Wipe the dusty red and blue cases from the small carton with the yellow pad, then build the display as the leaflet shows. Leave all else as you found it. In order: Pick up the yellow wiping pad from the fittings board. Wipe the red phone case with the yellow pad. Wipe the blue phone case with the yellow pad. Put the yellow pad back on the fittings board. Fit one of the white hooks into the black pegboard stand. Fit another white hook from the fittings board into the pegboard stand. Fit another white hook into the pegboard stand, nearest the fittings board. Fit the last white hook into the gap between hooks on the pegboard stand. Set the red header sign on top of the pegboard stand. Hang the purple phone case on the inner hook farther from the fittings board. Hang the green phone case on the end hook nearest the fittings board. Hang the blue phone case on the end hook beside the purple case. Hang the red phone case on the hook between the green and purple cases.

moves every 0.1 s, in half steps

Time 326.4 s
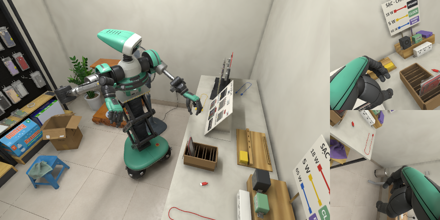C539 R427654412471589464576498435019t515523624i515571626m506543574r490540566l479539559e344638462 L537673450511591459411527537022t515472625i524434626m507434625r490460566l479461560e518681553

L455526400497486497500
L455526400498486499500
L457524407498488499500e442452430
L474514443498492499500e467462458
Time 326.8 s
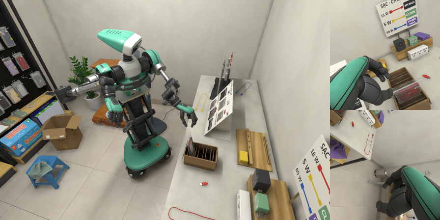C539 R427654412471589464576498435019t515523624i515571626m506543574r490540566l479539559e344638462 L527678429516590459409529528022t515472625i524434626m507434625r490460566l479461560e505673536

L493504481
hold
hold
hold
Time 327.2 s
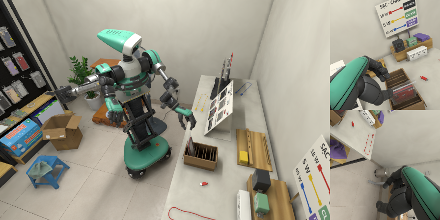C539 R427654412471589464576498435019t515523624i515571626m506543574r490540566l479539559e344638462 L526678427517590459408530526022t515472625i524434626m507434625r490460566l479461560e504671534

hold
L501502498
L504502499
hold
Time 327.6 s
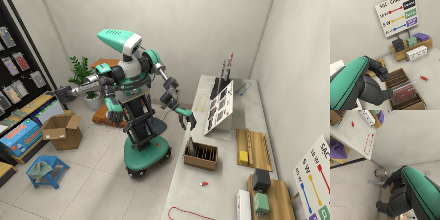C539 R427654412471589464576498435019t515523624i515571626m506543574r490540566l479539559e344638462 L527679426517590459408530527022t515472625i524434626m507434625r490460566l479461560e504671534

hold
L500500500
L500502500
L503522495
